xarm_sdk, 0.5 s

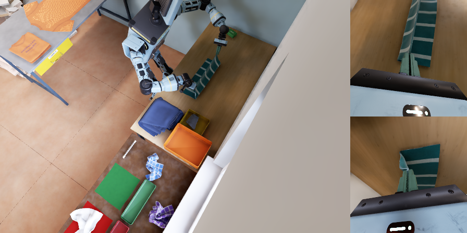R 552 -194 120, 21 25 -95, -98 2 -21, 3. L 555 258 120, 16 -71 -68, -98 -1 -22, 2. Base. Camera 960 -1039 1725, -23 32 -92, 85 53 -3
right.set_servo_cartesian([552.5, -193.9, 120.4, -167.5, 14.4, -87.8])
right.set_gripper_position(20)
left.set_servo_cartesian([555.4, 258.4, 120.5, -162.2, -44.1, -101.9])
left.set_gripper_position(16)
base.move(0.0, 0.0, 0.0)

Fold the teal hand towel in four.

right.set_servo_cartesian([514.2, -194.2, 84.8, -159.0, 13.6, -85.8])
right.set_gripper_position(3)
left.set_servo_cartesian([517.4, 258.8, 84.9, -151.6, -42.0, -109.6])
left.set_gripper_position(0)
